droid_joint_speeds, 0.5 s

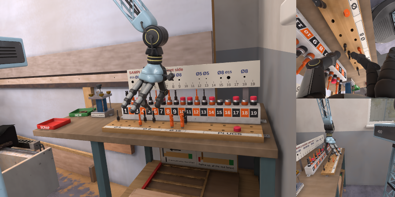R joints 23 57 -36 110 66 44 119, 469 -430 101, 9 15 -98, -73 68 3, 29, tips 0 -27 175, 30 125 157, 0 25 178, -30 124 157. Torso joints 677. Base. Camera -398 -556 311, 97 16 -20, 14 -98 -10

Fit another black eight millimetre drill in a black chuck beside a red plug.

[0.07, 0.13, 0.10, -0.05, 0.12, -0.09, -0.08, 0.88, 0.000, 0.011, 0.000, 0.000, 0.000, 0.000, 0.000, -0.013, 0.000, 0.000, 0.000, 0.000, 0.000, 0.000, 0.000, 0.000]
